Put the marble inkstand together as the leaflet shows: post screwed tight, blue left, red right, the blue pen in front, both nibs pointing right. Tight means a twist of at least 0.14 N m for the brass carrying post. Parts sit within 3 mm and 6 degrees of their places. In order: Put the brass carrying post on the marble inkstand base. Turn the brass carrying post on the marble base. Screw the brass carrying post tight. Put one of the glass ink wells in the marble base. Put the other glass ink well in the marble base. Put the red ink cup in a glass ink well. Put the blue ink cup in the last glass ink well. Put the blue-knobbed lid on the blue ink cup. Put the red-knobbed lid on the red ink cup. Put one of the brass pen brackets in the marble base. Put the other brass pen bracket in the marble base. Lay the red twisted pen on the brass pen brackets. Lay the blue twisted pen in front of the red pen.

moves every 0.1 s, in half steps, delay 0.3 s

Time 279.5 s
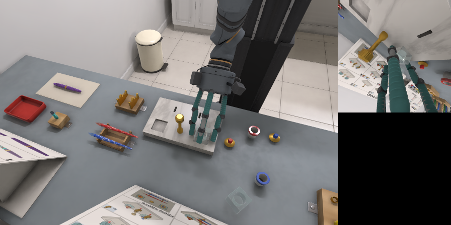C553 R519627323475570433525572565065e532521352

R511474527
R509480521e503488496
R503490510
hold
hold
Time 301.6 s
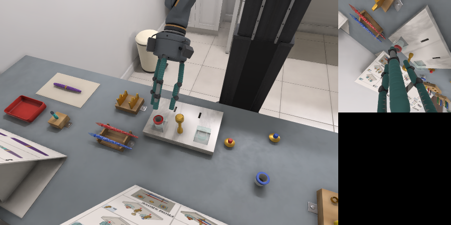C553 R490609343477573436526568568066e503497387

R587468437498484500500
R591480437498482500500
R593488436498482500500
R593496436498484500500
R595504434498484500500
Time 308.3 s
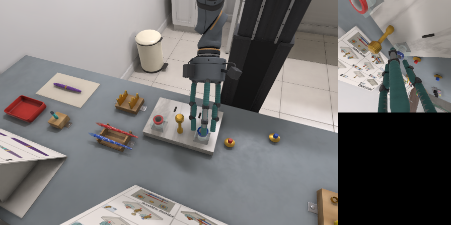C553 R520621326491570430509571570052e521511368

R503474528
R502486516
R500496504
hold
R500500500
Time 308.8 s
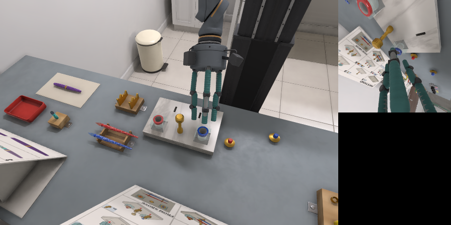C553 R521615333491570430509571570052e520506371

R504500502500500500503
R524502501500494500500
R550502498500486500500
R576506497502480500500
R592508497502474500500
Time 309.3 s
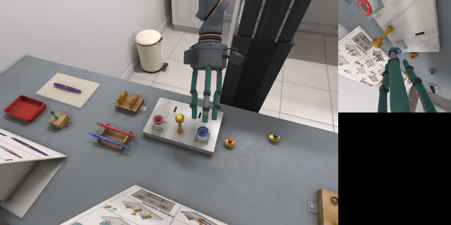C553 R523615333492570429508571570055e521506371

R598512498502472500500
R601514500502472500500
R601518500502472500500
R598522498502472500500
R595524499502474500500
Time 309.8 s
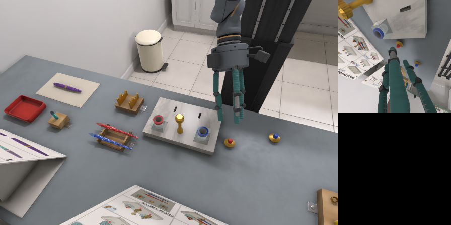C553 R547618333509572431492570571055e536510363

R591526499502474500500
R575522501502478500500
R552516500502484500500
R526510501
hold
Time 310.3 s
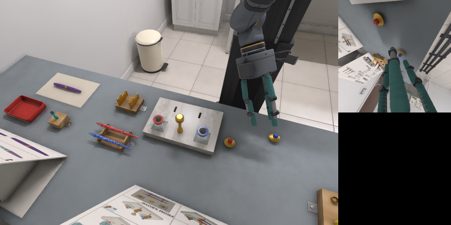C553 R572624333524573436474569568055e554516358

R500500500
hold
R500502498500500500479
R505514487
R509526477
R509530475
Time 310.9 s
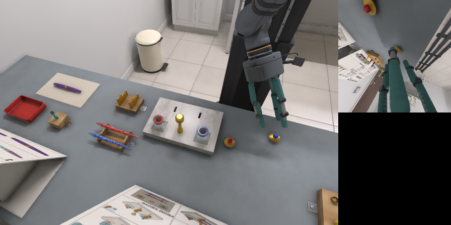C553 R575625333526573437472568568055e557517357

R507526477
R506520483
R505514487500500500466
R503508494
hold
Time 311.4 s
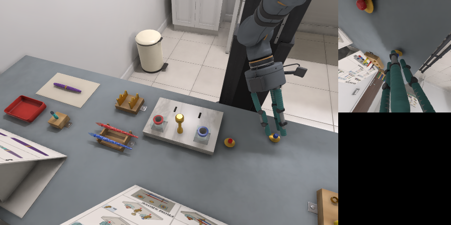C553 R578632327527573437472568568034e560522355

hold
R500500500
hold
hold
hold
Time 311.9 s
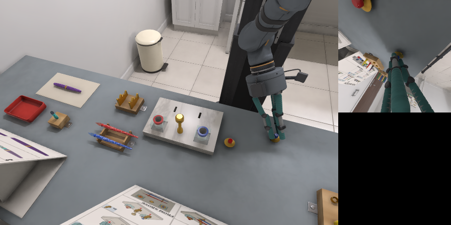C553 R578633326527573437472568568017e561523355

hold
hold
hold
hold
hold
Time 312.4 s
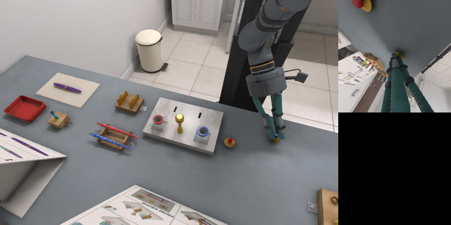C553 R578633326527573437472568568015e561523354

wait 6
R494480501500504500500
R484460500500508500500
R458452501500514500500
R432452500500520500500
R413460500498522500500
R407468501498524500500
R403472502500524500500
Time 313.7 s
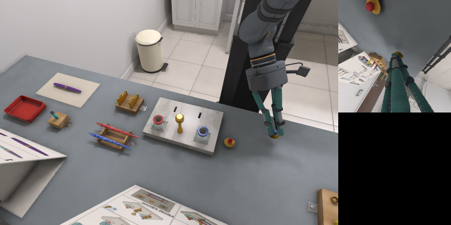C553 R572625326521574436478568570015e555513356

R403478502500524500500
R402484502500524500500
R402486502500524500500
R404488504500524500500
R408492503500522502500
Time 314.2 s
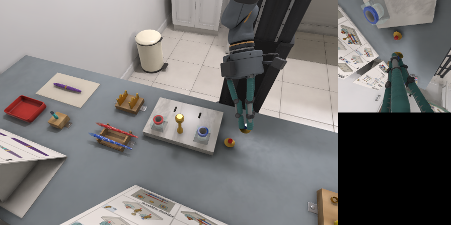C553 R546617326506573432494568573015e535506361

R426500503500518502500
R446506501500514500500
R472504499500508500500
hold
hold
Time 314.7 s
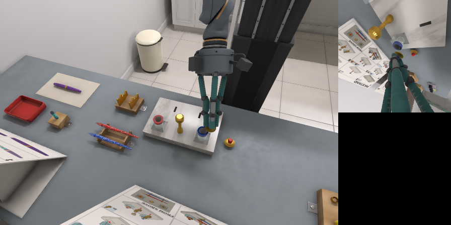C553 R523615326493573432508568573015e522504367

hold
hold
hold
hold
hold
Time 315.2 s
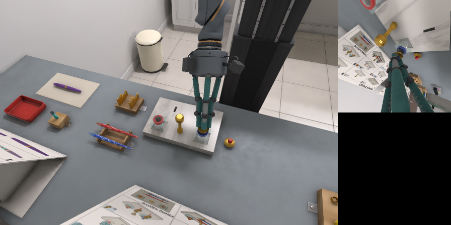C553 R520616326492573432510568573015e522504367

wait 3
R500506502
R502512502502500500500
R500514500
R500512500
R500510500
R500508500
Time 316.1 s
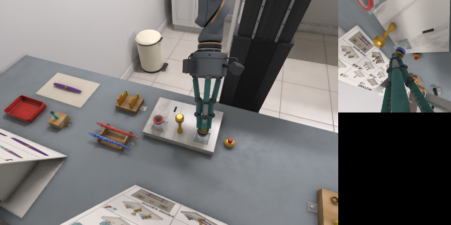C553 R520618326492574433510567573015e522505366

R500506500
hold
hold
hold
hold
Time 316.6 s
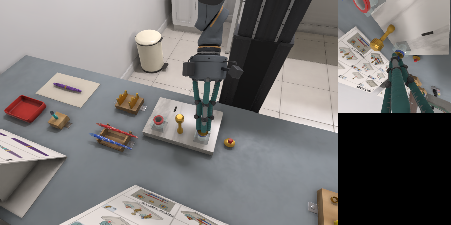C553 R520620326492574433510568573015e521507366

hold
hold
hold
hold
hold
R500502500500500500515
R500500500
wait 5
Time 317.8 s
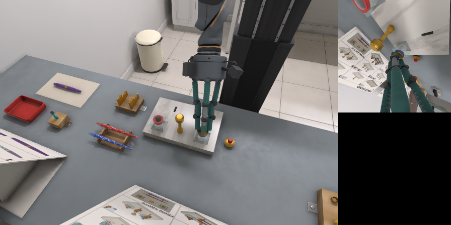C553 R520620326492574433510568573031e522507366

R500498502
R501494506
R502486514
R505478522
R505472526
R503472526
